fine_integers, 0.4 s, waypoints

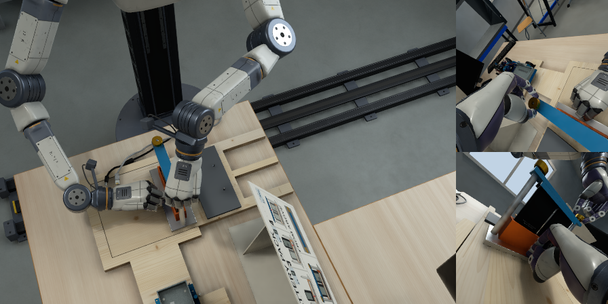R 541 -171 38, 18 63 -75, 19 73 66, 0, tips 21 44 80, 17 48 124, 6 44 74, -10 40 66, -23 39 60. L 627 -141 196, 0 0 -100, -82 57 0, 7, tips 4 -30 124, 24 -59 125, 6 -45 70, -10 -42 62, -22 -41 56. Camera 1143 -249 1340, -45 20 -87, 37 93 2
54111,-17081,3807,3753,28248,10618,0,2072,4449,8007,1724,4756,12431,610,4364,7448,-977,3998,6642,-2266,3876,5976,62714,-14066,19551,14540,-27793,43,703,440,-2990,12433,2383,-5938,12517,649,-4450,6966,-1002,-4221,6181,-2173,-4084,5560

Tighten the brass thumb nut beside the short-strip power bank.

54009,-17228,2566,3797,28387,10397,0,2102,4480,8045,2008,3294,11747,616,4361,7488,-982,3965,6655,-2261,3877,5967,62989,-14076,19346,14530,-27786,6,448,-144,-3117,12410,3135,-5887,12507,646,-4450,6932,-1008,-4212,6108,-2126,-4090,5514
